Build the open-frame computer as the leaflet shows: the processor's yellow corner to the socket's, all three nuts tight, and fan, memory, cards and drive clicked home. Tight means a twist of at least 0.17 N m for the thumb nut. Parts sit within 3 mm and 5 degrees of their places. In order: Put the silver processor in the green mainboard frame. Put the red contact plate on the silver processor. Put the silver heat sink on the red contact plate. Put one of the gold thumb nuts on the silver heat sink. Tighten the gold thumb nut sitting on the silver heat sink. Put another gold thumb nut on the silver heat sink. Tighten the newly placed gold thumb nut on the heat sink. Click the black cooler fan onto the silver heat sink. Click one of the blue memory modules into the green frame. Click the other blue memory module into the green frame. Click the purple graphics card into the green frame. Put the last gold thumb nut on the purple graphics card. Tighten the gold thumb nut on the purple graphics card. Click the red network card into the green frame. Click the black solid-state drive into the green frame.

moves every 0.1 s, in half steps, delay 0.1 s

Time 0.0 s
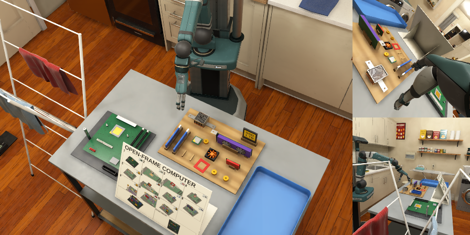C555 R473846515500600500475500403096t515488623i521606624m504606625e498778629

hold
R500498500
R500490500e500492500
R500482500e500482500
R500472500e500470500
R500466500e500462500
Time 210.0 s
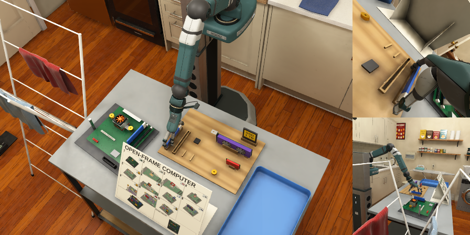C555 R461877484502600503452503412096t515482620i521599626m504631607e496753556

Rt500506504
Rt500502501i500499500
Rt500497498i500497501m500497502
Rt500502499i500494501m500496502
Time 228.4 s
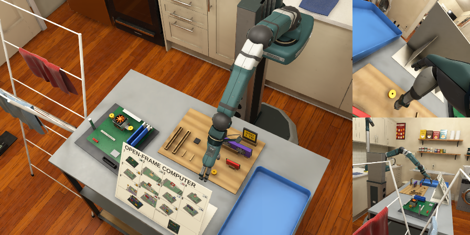C555 R501860429500600500445500417096t515488623i521606624m504606625e554757515

hold
R517500526t500516501i500490501m500489500
R537500549t500517501i500488501m500488500
R554498571t500515501i500487500m500488500
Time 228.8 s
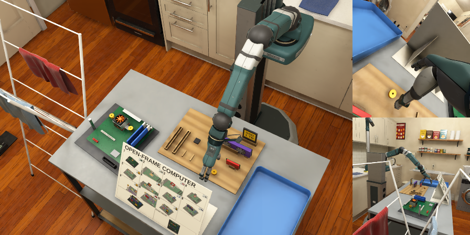C555 R503860432500600500445500417087t515497624i521599626m504600625e555752517

R560498579t500513500i500489500m500488500
R562500585t500514500i500488500m500488500
R562502585502498500500t500512500i500488500m500488500
R562500585t500504500i500489500m500488500
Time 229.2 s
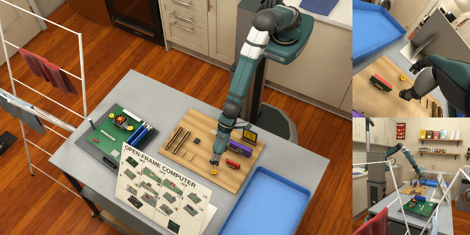C555 R515860448499600499445499416054t515515624i521583625m504585625e560740524

R558500579t500502500i500495500m500495500
R548502567t500502500i500496500m500495500
R535502549t501509499i500494499m500497499
R521500528t500501500i500498500m500498500
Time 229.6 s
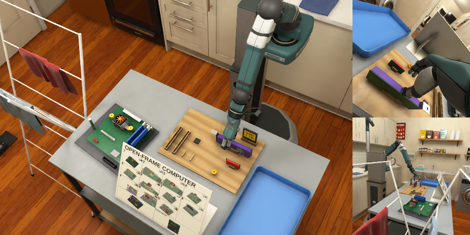C555 R526860463499600499446499416041t515519624i521575625m504576625e564733529

R508500510t501510498i500493499m500496499
Rt500497500i500502500m500500501
hold
R500502500
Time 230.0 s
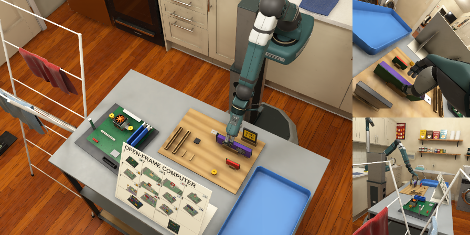C555 R527860465500600500446500416034t516523624i521571625m504573625e564732529

R500514500500500500500m500501500
R500526498
R500532498
R500528498
